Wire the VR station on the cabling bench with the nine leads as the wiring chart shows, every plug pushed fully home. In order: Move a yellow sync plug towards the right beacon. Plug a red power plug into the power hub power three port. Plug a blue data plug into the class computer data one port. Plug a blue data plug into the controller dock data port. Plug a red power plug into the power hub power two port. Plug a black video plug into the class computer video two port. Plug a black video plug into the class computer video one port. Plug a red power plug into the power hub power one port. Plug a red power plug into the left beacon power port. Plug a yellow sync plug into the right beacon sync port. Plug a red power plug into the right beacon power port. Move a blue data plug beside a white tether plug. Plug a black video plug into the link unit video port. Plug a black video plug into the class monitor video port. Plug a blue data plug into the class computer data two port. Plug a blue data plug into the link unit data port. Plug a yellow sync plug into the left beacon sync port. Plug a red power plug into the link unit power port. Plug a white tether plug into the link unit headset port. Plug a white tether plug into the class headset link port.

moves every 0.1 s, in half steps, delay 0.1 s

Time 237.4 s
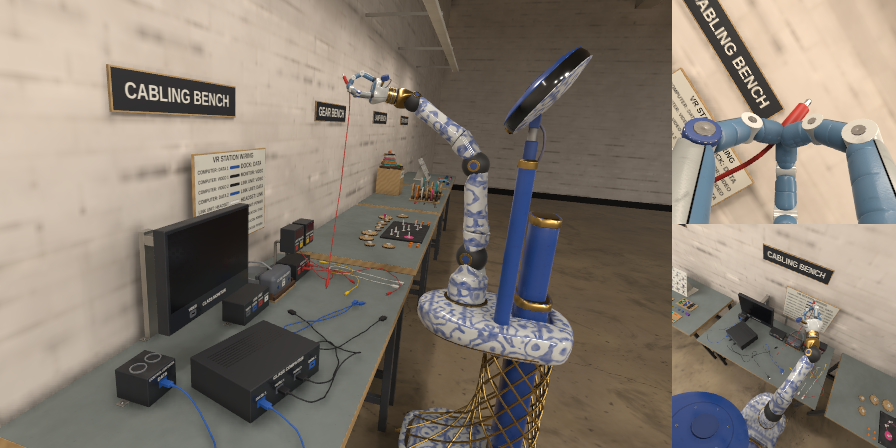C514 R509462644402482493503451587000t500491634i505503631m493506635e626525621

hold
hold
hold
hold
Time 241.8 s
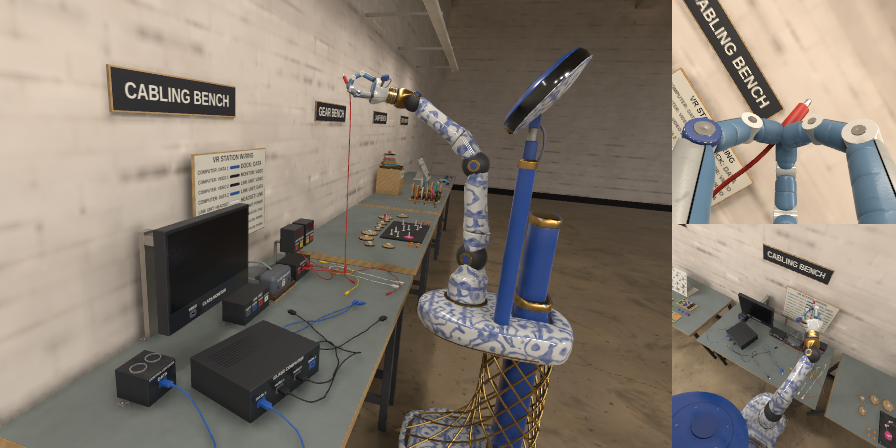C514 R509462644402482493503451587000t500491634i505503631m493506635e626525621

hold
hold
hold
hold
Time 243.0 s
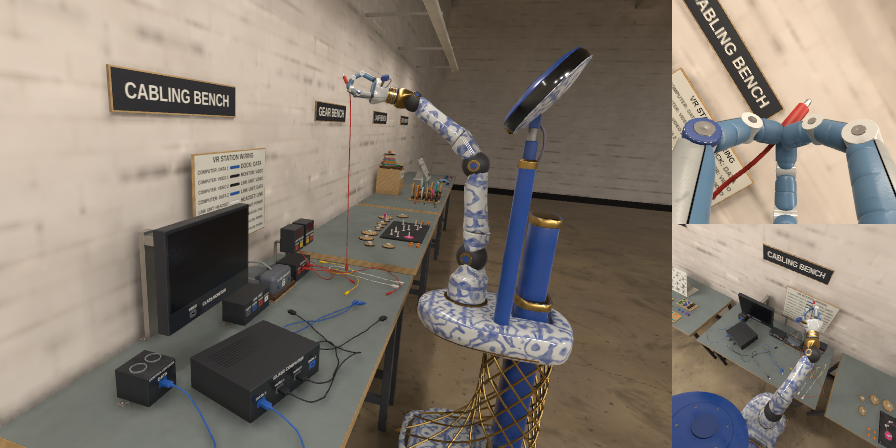C514 R509462644402482493503451587000t500491634i505503631m493506635e626525621

hold
hold
hold
hold
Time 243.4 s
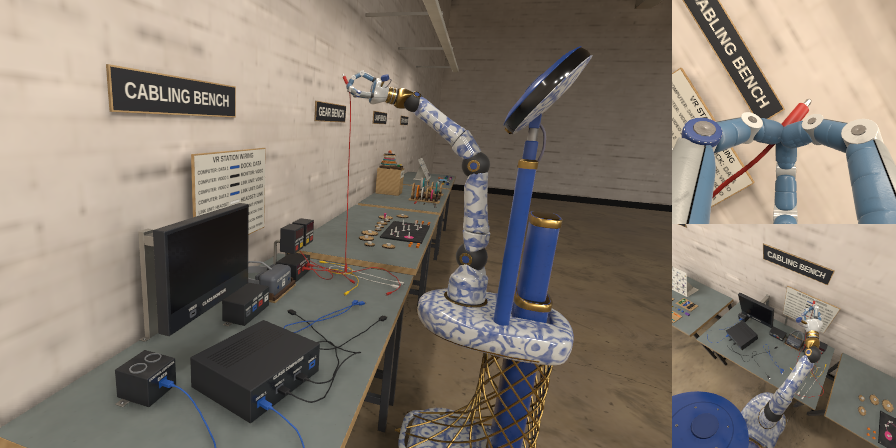C514 R509462644402482493503451587000t500491634i505503631m493506635e626525621

hold
hold
hold
hold
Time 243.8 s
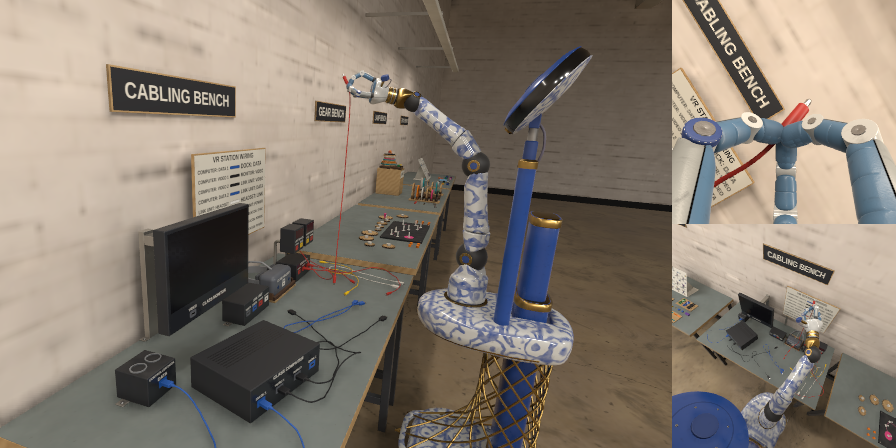C514 R509462644402482493503451587000t500491634i505503631m493506635e626525621

hold
hold
hold
hold
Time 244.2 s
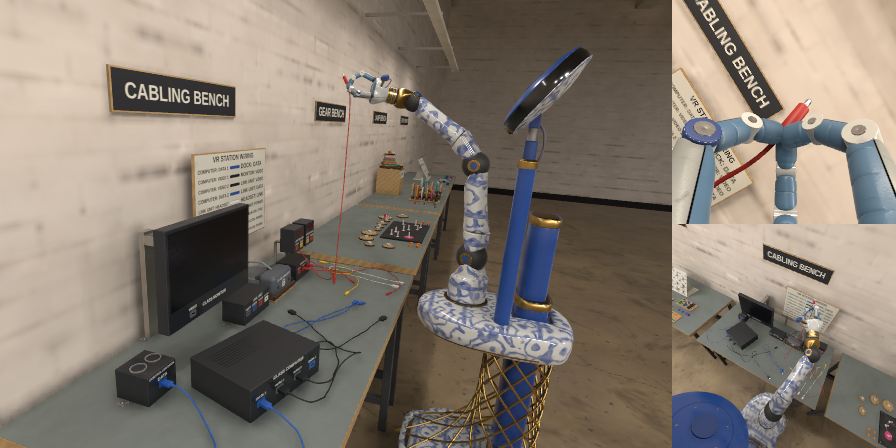C514 R509462644402482493503451587000t500491634i505503631m493506635e626525621

hold
hold
hold
hold
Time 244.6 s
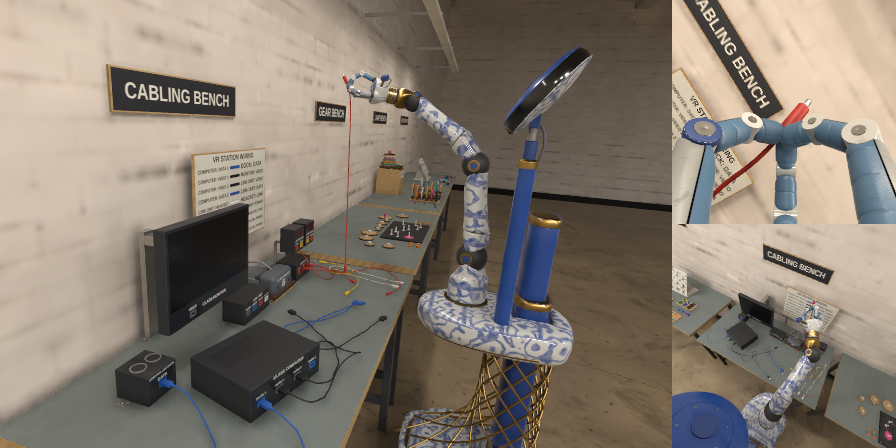C514 R509462644402482493503451587000t500491634i505503631m493506635e626525621

hold
hold
hold
hold
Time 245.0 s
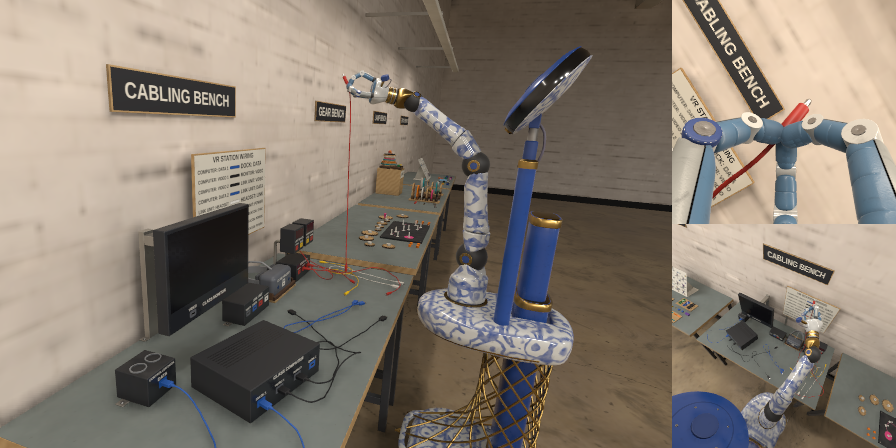C514 R509462644402482493503451587000t500491634i505503631m493506635e626525621

hold
hold
hold
hold
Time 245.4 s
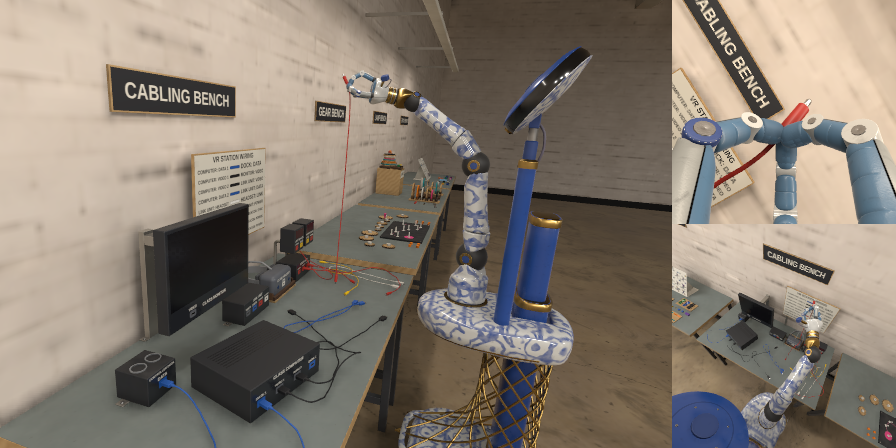C514 R509462644402482493503451587000t500491634i505503631m493506635e626525621

hold
hold
hold
hold
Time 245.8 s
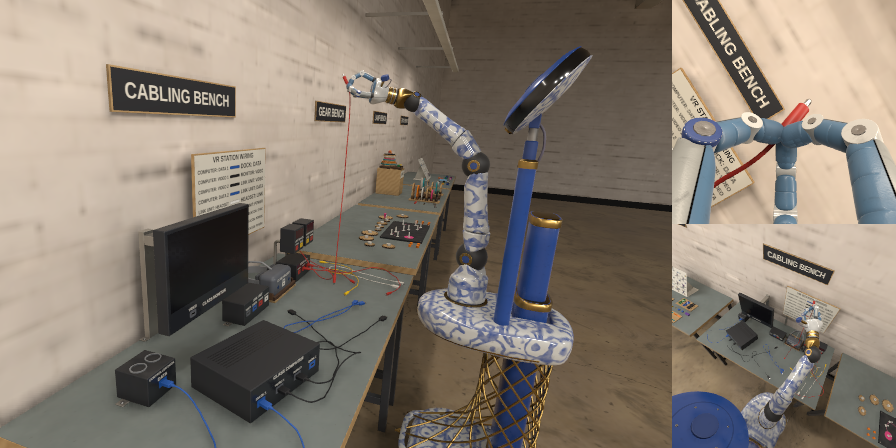C514 R509462644402482493503451587000t500491634i505503631m493506635e626525621

hold
hold
hold
hold
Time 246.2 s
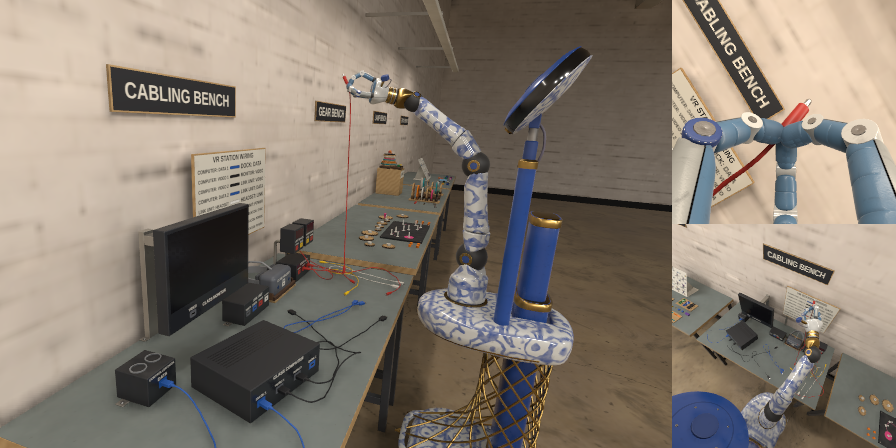C514 R509462644402482493503451587000t500491634i505503631m493506635e626525621

hold
hold
hold
hold
